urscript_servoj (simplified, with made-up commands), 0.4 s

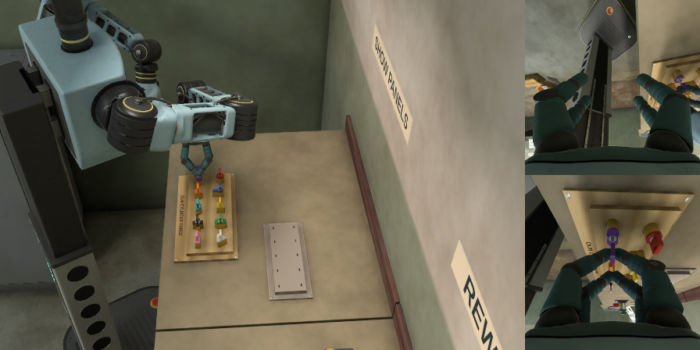R joints 70 0 -108 86 -98 95 -63, 297 -12 83, -20 -40 -89, 90 -44 -1, 0, tips 19 -7 129, 19 8 131, -19 5 130, -19 -5 130. L joints 61 78 -97 136 -94 65 9, 230 189 134, -30 -31 -90, 72 -70 0, 64, tips 18 40 131, 19 -40 131, -19 -40 131, -19 40 131. Torso joints 851. Base. Camera -209 -1192 1255, 38 62 -68, 85 -53 -1
right: servoj([1.2154, 0.0065, -1.8847, 1.4995, -1.7022, 1.6617, -1.1014])
right: rq_move(255)
right: set_thumb([0.019, -0.007, 0.129])
right: set_index([0.019, 0.008, 0.131])
right: set_middle([-0.019, 0.005, 0.130])
right: set_ring([-0.019, -0.005, 0.130])
left: servoj([1.0729, 1.3554, -1.6880, 2.3681, -1.6404, 1.1289, 0.1628])
left: rq_move(108)
left: set_thumb([0.018, 0.040, 0.131])
left: set_index([0.019, -0.040, 0.131])
left: set_middle([-0.019, -0.040, 0.131])
left: set_ring([-0.019, 0.040, 0.131])
set_torso([0.851])
set_base([0.000, 0.000, 0.0000])

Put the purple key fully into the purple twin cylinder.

right: servoj([1.1989, 0.0000, -1.9001, 1.4746, -1.7162, 1.6435, -1.1120])
right: set_thumb([0.019, 0.019, 0.113])
right: set_index([0.019, -0.033, 0.095])
right: set_middle([-0.019, -0.033, 0.096])
right: set_ring([-0.019, 0.033, 0.096])
left: rq_move(107)
left: set_middle([-0.019, -0.040, 0.132])
left: set_ring([-0.019, 0.041, 0.131])
set_base([0.000, 0.000, 0.0003])
